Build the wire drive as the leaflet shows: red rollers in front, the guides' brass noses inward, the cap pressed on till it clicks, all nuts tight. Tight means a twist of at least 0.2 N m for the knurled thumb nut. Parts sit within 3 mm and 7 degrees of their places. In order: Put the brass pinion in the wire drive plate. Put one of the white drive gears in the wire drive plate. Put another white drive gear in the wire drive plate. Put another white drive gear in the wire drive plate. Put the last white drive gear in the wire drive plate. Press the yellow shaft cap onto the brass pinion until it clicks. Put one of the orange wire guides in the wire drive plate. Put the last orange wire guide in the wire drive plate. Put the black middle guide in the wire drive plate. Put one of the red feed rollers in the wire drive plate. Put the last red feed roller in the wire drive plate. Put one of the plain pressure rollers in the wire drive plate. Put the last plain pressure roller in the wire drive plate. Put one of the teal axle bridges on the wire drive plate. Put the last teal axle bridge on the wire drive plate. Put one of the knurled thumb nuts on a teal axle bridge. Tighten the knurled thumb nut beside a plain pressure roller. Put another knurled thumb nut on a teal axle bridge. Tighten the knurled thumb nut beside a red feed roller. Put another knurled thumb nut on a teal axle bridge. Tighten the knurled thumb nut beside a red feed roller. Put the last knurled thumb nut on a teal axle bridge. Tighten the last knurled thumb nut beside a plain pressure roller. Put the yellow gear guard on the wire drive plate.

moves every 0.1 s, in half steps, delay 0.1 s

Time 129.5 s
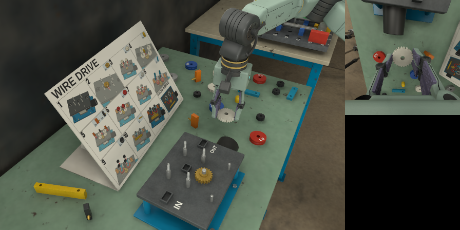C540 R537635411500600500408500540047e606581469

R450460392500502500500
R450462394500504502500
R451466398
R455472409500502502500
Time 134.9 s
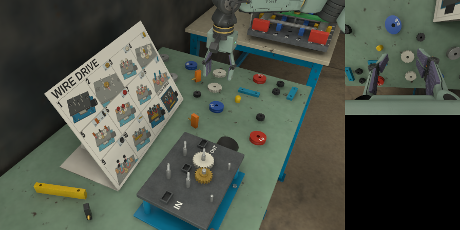C540 R541643477500600499411500546069e632592488

R525526617
R523528606
R515536573
R508540541
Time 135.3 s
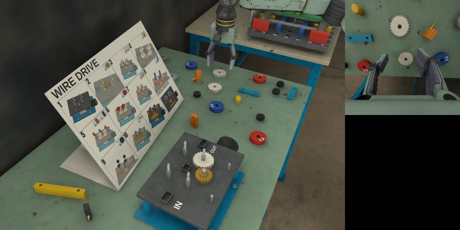C540 R547649501500600500412501547069e636596491

R502526512
R500510502
hold
hold
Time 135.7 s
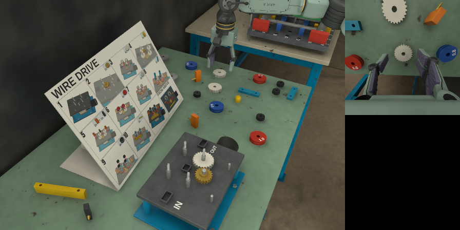C540 R547654504500600500412500547069e636598491

R498516500
R496530503
R496534503
R498526500
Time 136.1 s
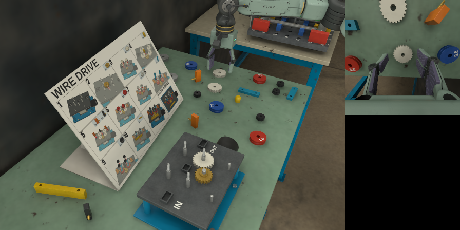C540 R547658504500600500412500547069e636600492

R500514500
hold
hold
R500500500500500502460
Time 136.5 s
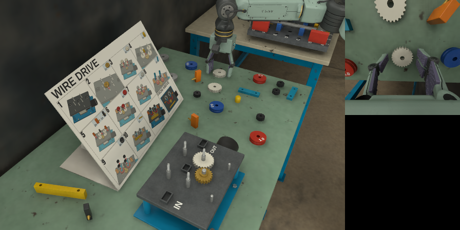C540 R547661504500600500412500547069e636601492

R500500500500500502460
R500500500500500500460
R500500500500500500460
R500500500500500500460
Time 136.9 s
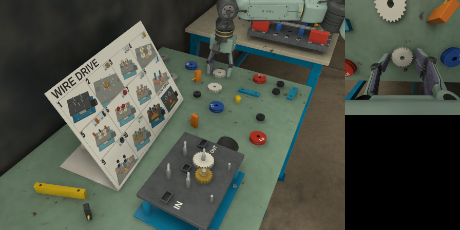C540 R547661504500600500412500547054e637601492

R500498500500500500460
R500498500500500500490
R500500500500500500490
R500500500500500500490
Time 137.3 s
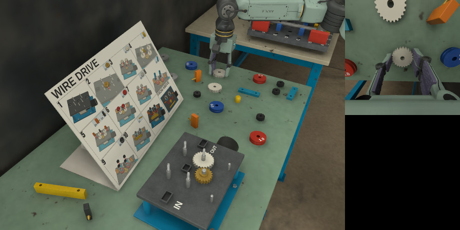C540 R547661504500600500412499547047e637601492

hold
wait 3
R500474498
R498450490
R489444455
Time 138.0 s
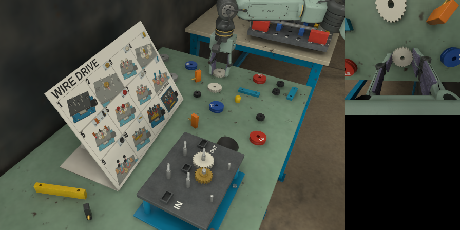C540 R547657504500600500412499547047e636598492

R479458416
R472466391
R471470387
R471470384
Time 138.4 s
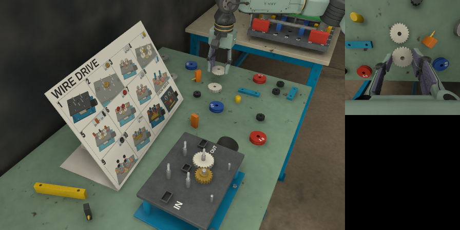C540 R542648486500600501412499547047e632593489

R471470384
R470470382
R471470384
R470470382
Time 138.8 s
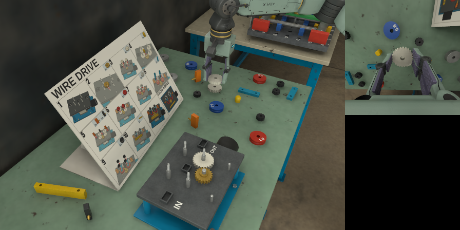C540 R536642461500600501412499547047e621588483

R468470382
R468470380
R471470384
R471470385
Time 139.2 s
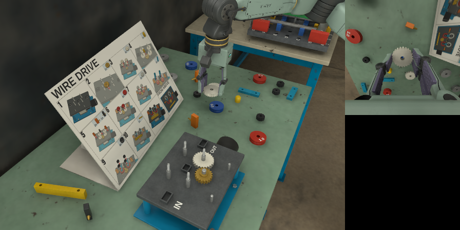C540 R529635436500600501412500547047e609584473

R471470384
R470472382
R471472384
R471470384
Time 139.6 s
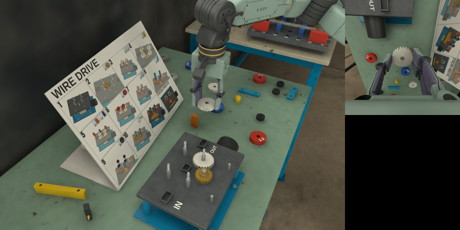C540 R523629411500600501412500547047e596581458

R471470384
R471472384
R468472382
R468470382
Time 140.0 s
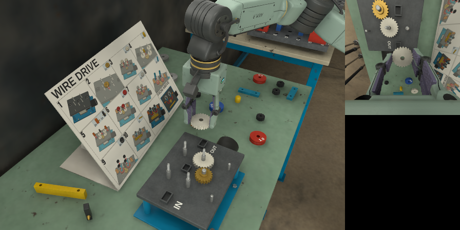C540 R517623386501600500412500547047e585578437

R471472384
R475488393
R476508403
R484532438
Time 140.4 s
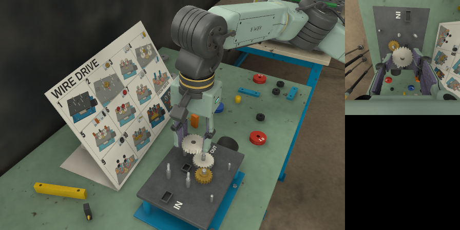C540 R511619362501600501412500547047e579579413

R491542473
R496532499
R498512502498498500500
hold
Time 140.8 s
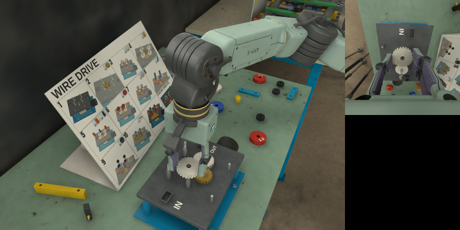C540 R509625356500600500412500547047e578582412

hold
R500506500
R500514500
R500522500
